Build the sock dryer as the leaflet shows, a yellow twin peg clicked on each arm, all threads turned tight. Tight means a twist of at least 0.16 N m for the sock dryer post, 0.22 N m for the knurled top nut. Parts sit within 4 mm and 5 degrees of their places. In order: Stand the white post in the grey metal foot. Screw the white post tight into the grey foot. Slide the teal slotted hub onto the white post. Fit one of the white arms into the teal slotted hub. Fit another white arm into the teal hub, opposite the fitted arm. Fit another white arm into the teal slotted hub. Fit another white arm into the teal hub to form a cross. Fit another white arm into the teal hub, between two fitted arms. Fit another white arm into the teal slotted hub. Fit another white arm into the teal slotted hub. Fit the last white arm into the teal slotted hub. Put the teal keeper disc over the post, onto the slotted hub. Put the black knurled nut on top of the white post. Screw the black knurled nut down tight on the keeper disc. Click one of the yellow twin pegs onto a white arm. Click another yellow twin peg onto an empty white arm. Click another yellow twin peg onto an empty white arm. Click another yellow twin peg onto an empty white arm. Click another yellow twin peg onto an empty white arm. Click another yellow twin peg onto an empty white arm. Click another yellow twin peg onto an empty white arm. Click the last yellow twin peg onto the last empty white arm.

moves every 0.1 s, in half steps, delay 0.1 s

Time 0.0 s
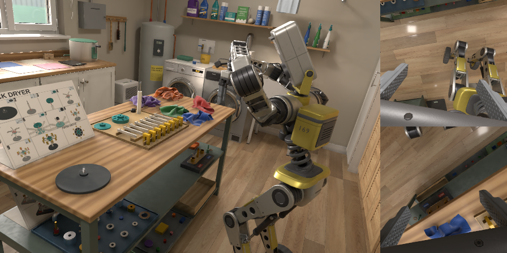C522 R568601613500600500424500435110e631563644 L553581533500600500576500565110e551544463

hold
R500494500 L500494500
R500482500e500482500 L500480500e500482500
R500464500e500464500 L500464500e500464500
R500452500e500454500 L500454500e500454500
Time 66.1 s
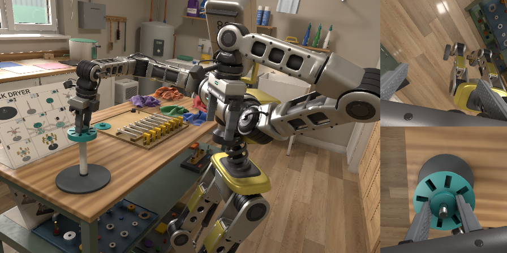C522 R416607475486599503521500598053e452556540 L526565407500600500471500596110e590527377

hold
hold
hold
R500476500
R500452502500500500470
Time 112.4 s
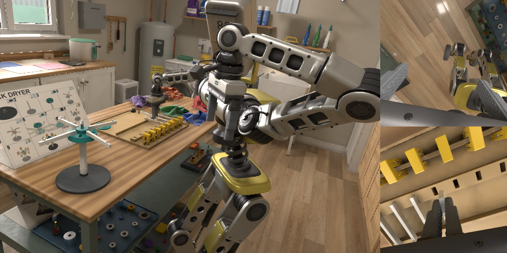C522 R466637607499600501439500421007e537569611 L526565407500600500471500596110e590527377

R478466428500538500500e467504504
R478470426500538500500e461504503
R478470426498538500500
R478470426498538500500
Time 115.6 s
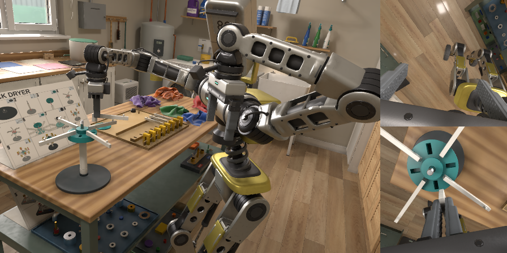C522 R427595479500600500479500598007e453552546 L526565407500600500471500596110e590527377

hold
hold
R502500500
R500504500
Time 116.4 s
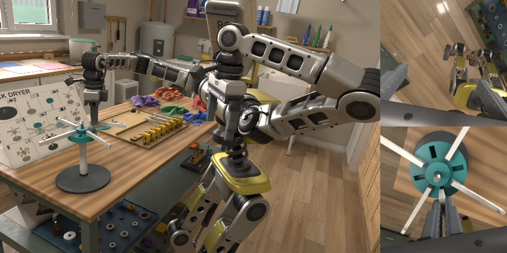C522 R426602477500600500485500599007e452555544 L526565407500600500471500596110e590527377

R500518500
R500514500
R500512500
hold
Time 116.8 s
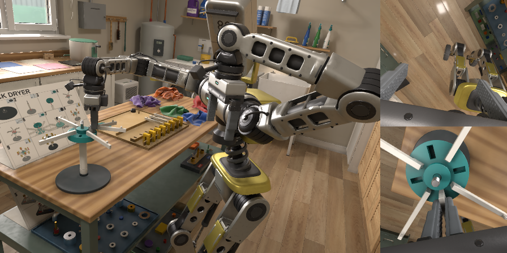C522 R426604477500600500485500599007e452556544 L527565407500600500471500596110e590527377

hold
R500502502500498498500
R500492502
R498490500
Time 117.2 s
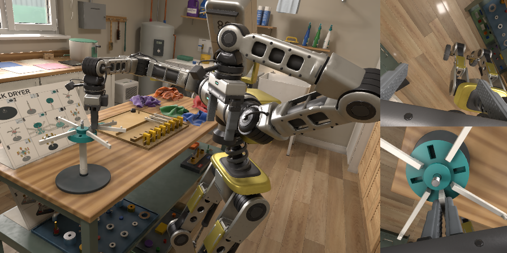C522 R426604477500600500484500599007e452556544 L526565407500600500471500596110e590527377

R498494500
R498504500
R498510500
R500512500
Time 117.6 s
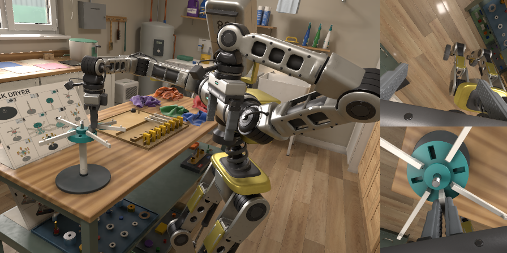C522 R426604477500600500484500599007e452556544 L526565407500600500471500596110e590527377

R502512500
R500512500
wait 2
R500502500
R500492500
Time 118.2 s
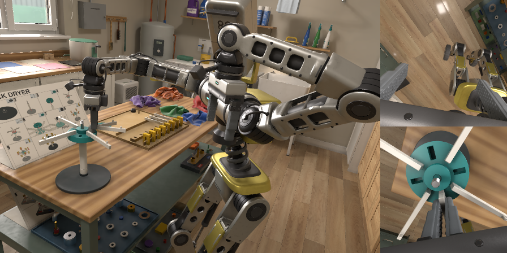C522 R426604477499600500484500599007e452556544 L527565407500600500471500596110e590527377

R500490500
R502494502
R502504502
R500512500
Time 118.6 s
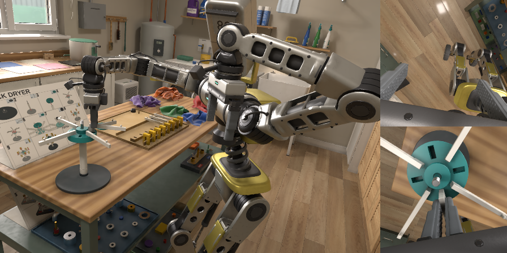C522 R426603477500600500484500599007e452556544 L526565407500600500471500596110e590527377

R500514500e500498500
R500510500
R498508500
hold
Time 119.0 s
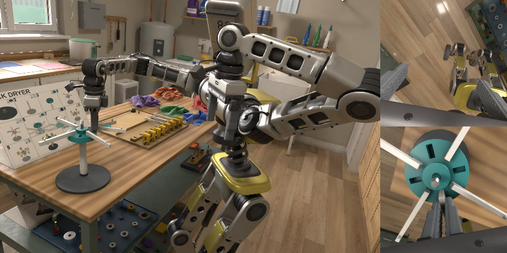C522 R426605477500600500484500599007e452556544 L526565407500600500471500596110e590527377

hold
hold
R500510500
R500516500500500500510
R500514502
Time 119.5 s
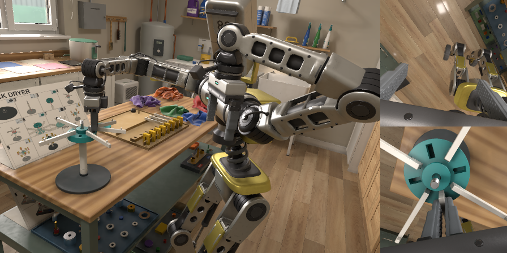C522 R426606477500600500484500599007e452556544 L526565407500600500471500596110e590527377

hold
hold
hold
hold
R500476500500502500500
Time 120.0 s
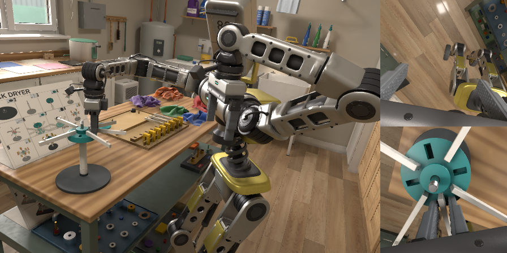C522 R426608477500600500484500599017e452557545 L526565407500600500471500596110e590527377

R503454510500502500507
R514456544500506500500
R525472580500510500500
R532486601500512500500
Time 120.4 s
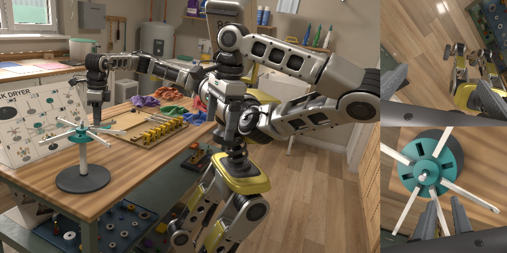C522 R428601484500600500487500599024e453554548 L526565407500600500471500596110e590527377

R534496606500512500500
R536504606500514500500
R536510606500514498500
R533514608500512498500
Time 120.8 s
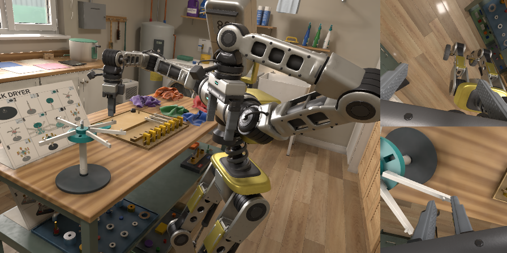C522 R437600509499600500498500600024e463556576 L526565407500600500471500596110e590527377

R534518606500512498500
R534520606502512500500
R534524604502512500500
R534528604500512498500
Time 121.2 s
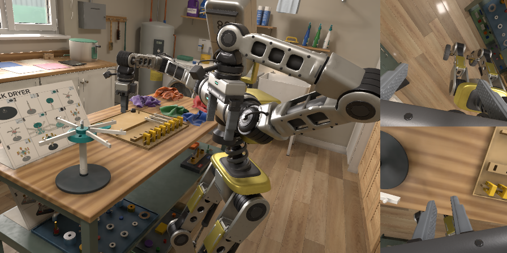C522 R443604529499600500506500600024e474560590 L526565407500600500471500596110e590527377

R534532602500514498500
R532534601502514500500
R532534601502512500500
R531536599500512498500
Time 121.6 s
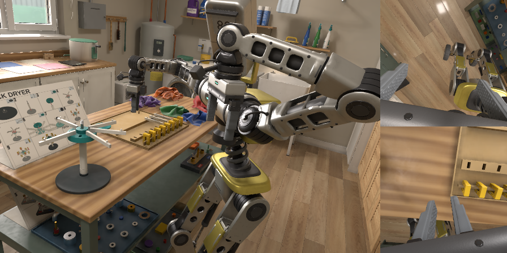C522 R451612554499600500517500599024e500567607 L526565407500600500471500596110e590527377

R533536599500512498500e597522526
R532536601500512500500e598524518
R533536599500512500500e593522511
R531536599502514500500
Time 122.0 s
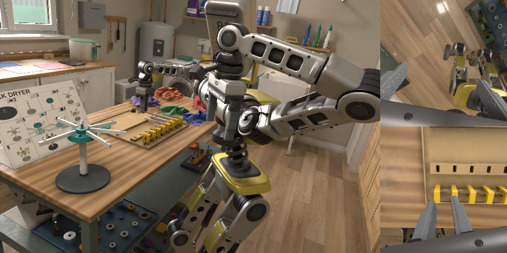C522 R457619573500600499525501597024e516571611 L526565407500600500471500596110e590527377

R530538601502514500500
R532536601502512500500
R532536601500512500500e562510492
R533536599500512500500e547508492
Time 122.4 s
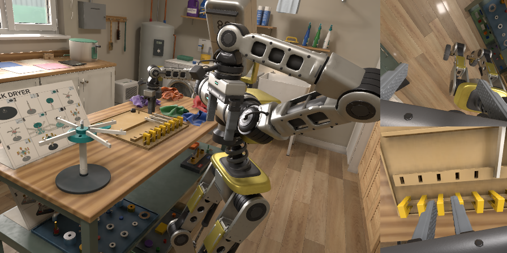C522 R465628598500600500535500594024e536573611 L526565407500600500471500596110e590527377

R531538599502512500500e537504493
R531538597502514500500e533506493
R530540591500512500500e519508495
R523542570500510500500
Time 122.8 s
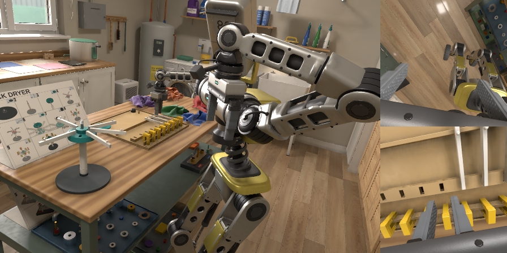C522 R472636618500600499544501590024e543575609 L526565407500600500471500596110e590527377

R512536542502508500500
R505520519
hold
hold
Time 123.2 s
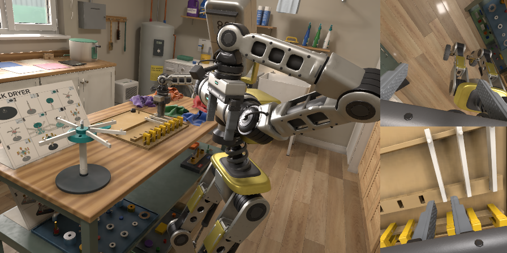C522 R474641624500600500547500588024e544575609 L526565407500600500471500596110e590527377

hold
R500500500
R500504500
R500526500
R500546498
R500552498
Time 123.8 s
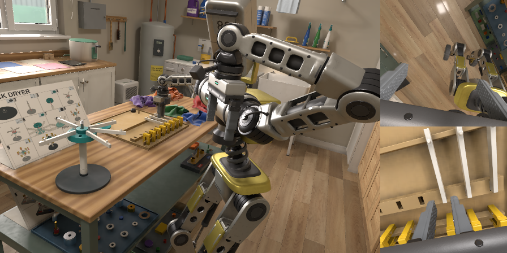C522 R474645624500600500547500588024e543575609 L526565407500600500471500596110e590527377

R500544500e490514501
R500524500e496512499
R500508500
hold
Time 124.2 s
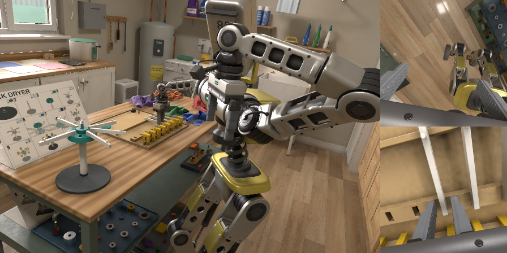C522 R474652624500600500547500588024e542577609 L526565407500600500471500596110e590527377

R500500500
R500500500500500500476
hold
hold
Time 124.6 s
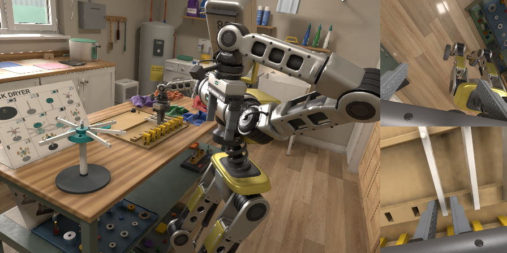C522 R474653624500600500547500588007e542577609 L526565407500600500471500596110e590527377

hold
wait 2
R500474500
R499450496
R489432476500496500500
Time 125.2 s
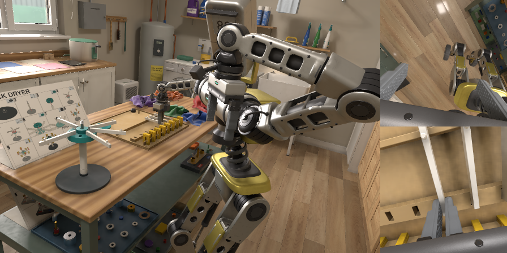C522 R474649624500600500547500588007e543576609 L526565407500600500471500596110e590527377

R478428453500492500500e496494501
R466438427500488500500
R458452411498488500500
R457462403498488498500
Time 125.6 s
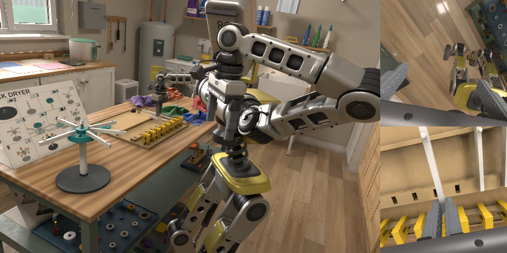C522 R470636615499600501542500591007e542574610 L526565407500600500471500596110e590527377

R457468401500488498500e444496508
R455468401500488500500e437500505
R455468403498488502500e429498502
R455468403498488500500
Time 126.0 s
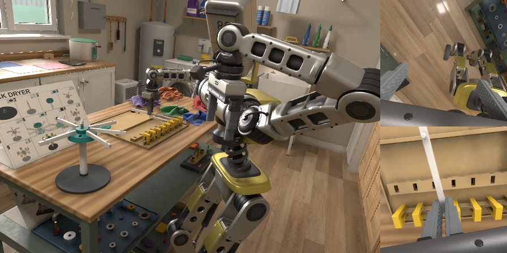C522 R459627591500600501533499595007e526573611 L526565407500600500471500596110e590527377

R457468403500488500500
R457466401500488500500
R455468401498488500500
R455468401498488500500
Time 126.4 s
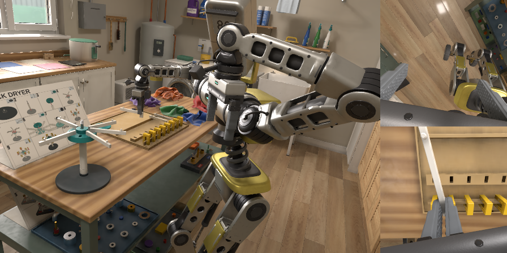C522 R449620570500600500524499597007e506569609 L526565407500600500471500596110e590527377

R455468403500488500500
R457468403500488500500
R455466401498488502500
R455466403498488502500
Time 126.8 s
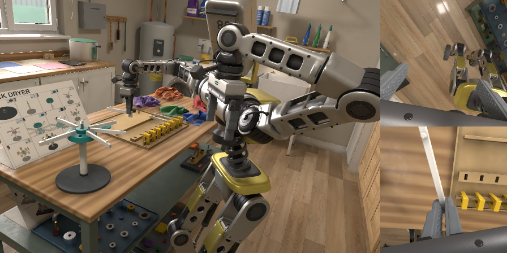C522 R440613548501600500515500599007e485564600 L526565407500600500471500596110e590527377

R455468403500488500500e418472434
R457468401500488500500e423470427
R455468401500488502500e430470420
R455470401500488502500
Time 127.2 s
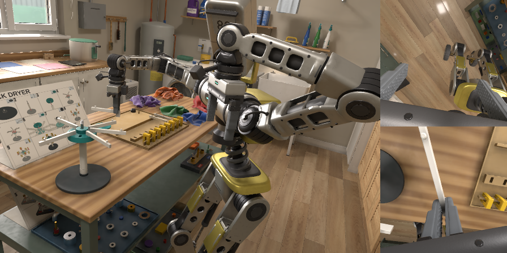C522 R431607530501600500507500600007e472559588 L526565407500600500471500596110e590527377

R455472401500488500500
R455476401498488500500
R455480401498488502500
R453484401500488502500
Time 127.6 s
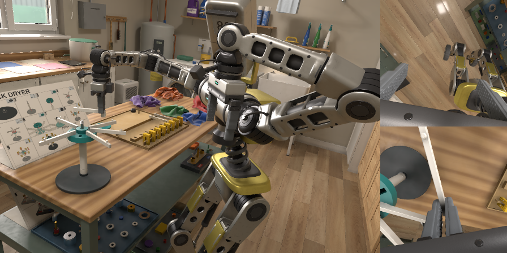C522 R421601508501600500498500600007e459555569 L526565407500600500471500596110e590527377

R454486399500488502500
R454490399500488502500
R455494403500490502500
R464498422500492502500
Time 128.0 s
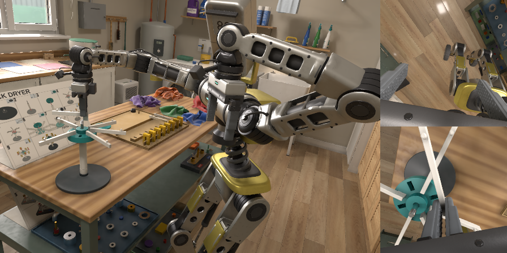C522 R410598484501600500488500599007e453553537 L526565407500600500471500596110e590527377

R473498446500494502500
R484500473500496502500
hold
hold
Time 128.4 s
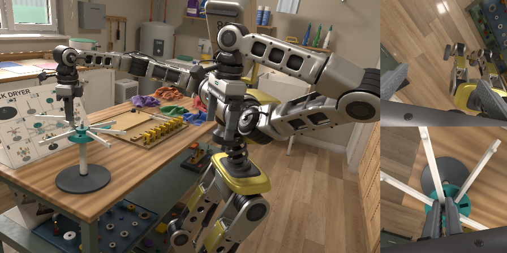C522 R406597474500600501484500599007e453553526 L526565407500600500471500596110e590527377

hold
R500516500
R500532500
R500534502500498500500
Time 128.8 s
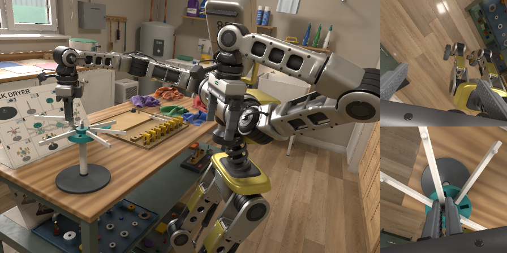C522 R406599474500600500484500599007e453553527 L526565407500600500471500596110e590527377

R500524502
R500518500
R500516500
hold
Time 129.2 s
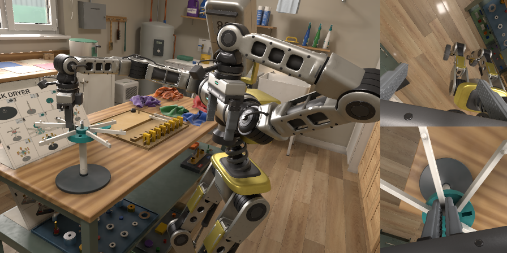C522 R406605474500600500483500599007e452556528 L526565407500600500471500596110e590527377

hold
hold
R500510500
R500518500500500500510
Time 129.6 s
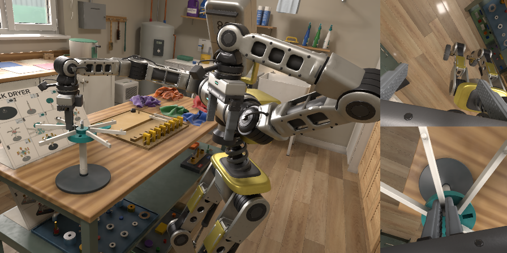C522 R406606474500600500483500599007e452557528 L526565407500600500471500596110e590527377

R500514500
hold
R500500500
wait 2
R500476500
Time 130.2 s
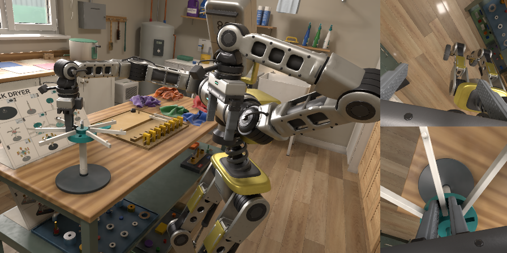C522 R405608474500600500483500599017e452558528 L526565407500600500471500596110e590527377

R503454506500502500507
R517458535500506500500
R531480569500510500500
R538500592498510500500
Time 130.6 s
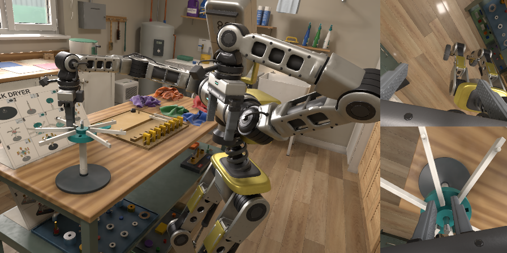C522 R408601479500600501486499599024e452554538 L526565407500600500471500596110e590527377

R545514599498510500500
R547522599500512498500
R547524599500512498500e530504605
R545526599500512498500e538508602
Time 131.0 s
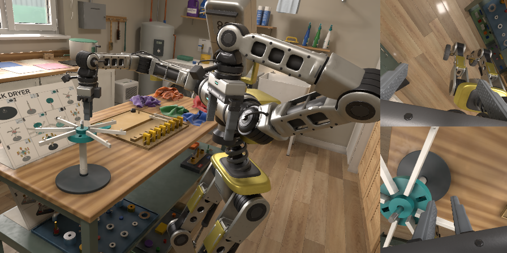C522 R416603497499600500493500600024e455556558 L526565407500600500471500596110e590527377

R547524599500512498500
R547526599500510498500
R545526599502510498500
R545526599502512498500
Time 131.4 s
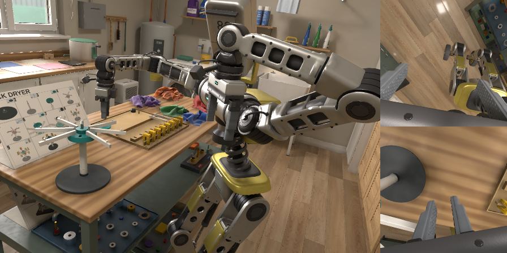C522 R427609521499600499503501600024e468560584 L526565407500600500471500596110e590527377

R545524599500512500500
R545524599500512500500
R545524597500510498500
R545524597500510498500
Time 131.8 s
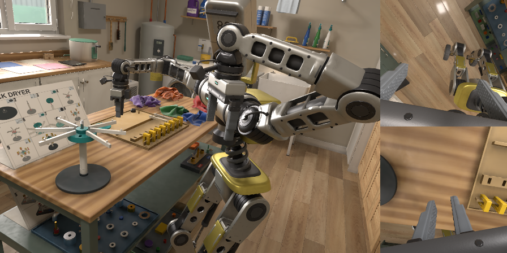C522 R437615542499600500512500599024e485565600 L526565407500600500471500596110e590527377

R545524597500512500500
R545524597502512500500
R545524597502510498500
R543524599500510498500
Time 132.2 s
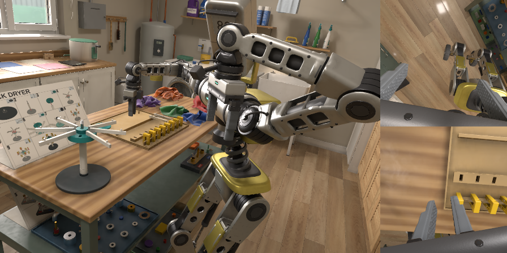C522 R446619561499600500519500598024e501568607 L526565407500600500471500596110e590527377

R543524599500512500500e597520517
R545524597500512500500e593520511
R545524597500510500500e586516504
R545524597502510498500e575514498
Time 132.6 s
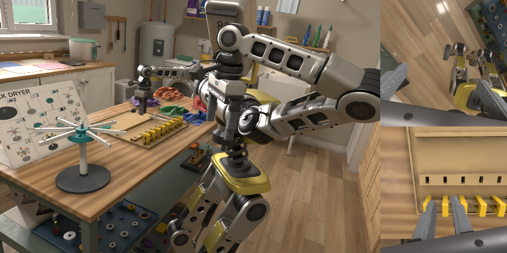C522 R456625584500600499528501596024e526572612 L526565407500600500471500596110e590527377

R545524599502512498500
R543524597500512500500
R545524599500512500500
R545524599502510500500e548508491
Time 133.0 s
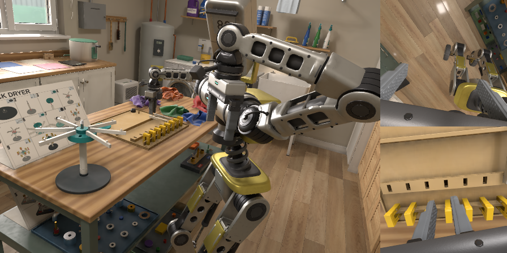C522 R465630603500600499535501594024e537574611 L526565407500600500471500596110e590527377

R543524597502510500500
R543528595500512500500
R542530591500512500500
R531532567502508500500
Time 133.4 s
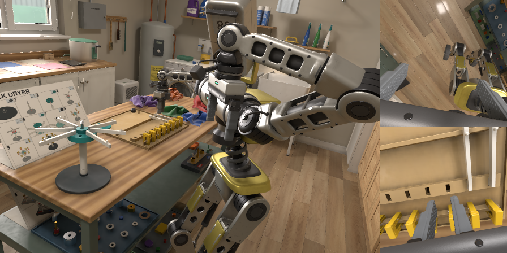C522 R475635624500600499542501591024e545575609 L526565407500600500471500596110e590527377

R519530541502506500500e502510498
R507518519e498510500
Re500502500
R500500500
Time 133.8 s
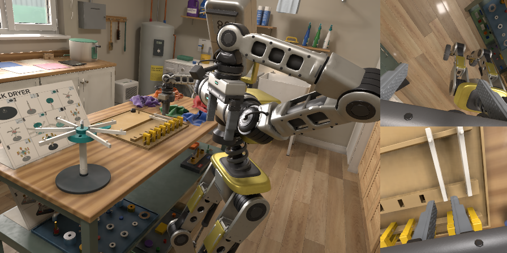C522 R480641635500600500547500588024e546576608 L526565407500600500471500596110e590527377

hold
R500504500
R500524500
R498546500
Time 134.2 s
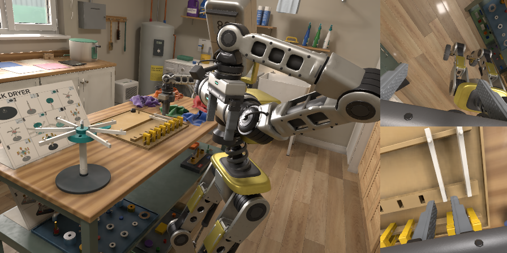C522 R480642635500600500547500588024e546576608 L526565407500600500471500596110e590527377

R500552500e490518501
R500544500
R500526500
hold
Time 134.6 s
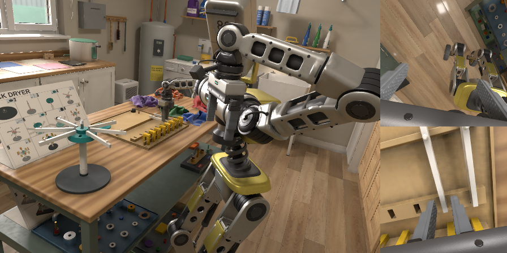C522 R480651635500600500547500588024e544578608 L526565407500600500471500596110e590527377

hold
hold
R500500500500500500476
hold
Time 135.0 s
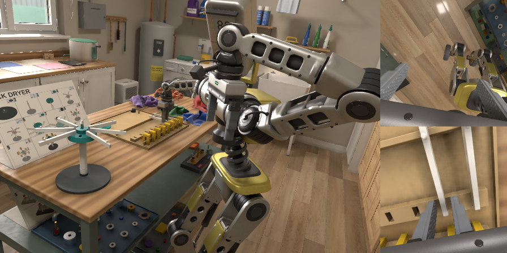C522 R479653635500600500547500588024e544579609 L526565407500600500471500596110e590527377

hold
hold
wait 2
R500476500
R499450496
